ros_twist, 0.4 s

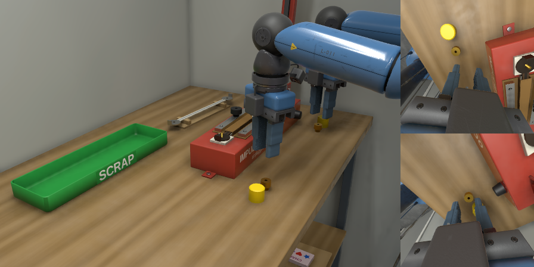R 403 -124 57, 0 0 -100, 91 -41 0, 30. L 419 184 75, 1 0 -100, 90 -43 0, 30. Camera 122 881 428, 50 -77 -40, -84 -54 -1

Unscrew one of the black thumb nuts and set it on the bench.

right_twist: {linear: {x: -0.021, y: -0.020, z: 0.063}, angular: {x: 0.00, y: -0.01, z: -1.95}}
right_gripper: {position: 0.030}
left_twist: {linear: {x: 0.125, y: -0.214, z: 0.097}, angular: {x: 0.01, y: 0.01, z: -2.08}}
left_gripper: {position: 0.037}
